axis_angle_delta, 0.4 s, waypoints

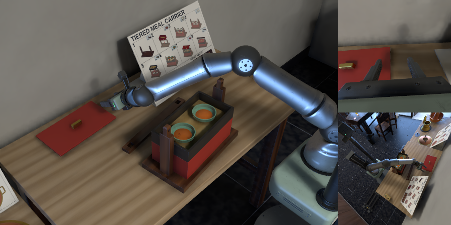R 752 406 845, 83 8 -55, 9 -100 0, 62. Base. Camera -250 1069 1849, 53 -52 -67, -69 -72 1

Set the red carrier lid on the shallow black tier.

position: -0.1 0.1 0.0; rotation: -0.98 -0.18 0.07 0.1
base: -0.2 8.6 0.0
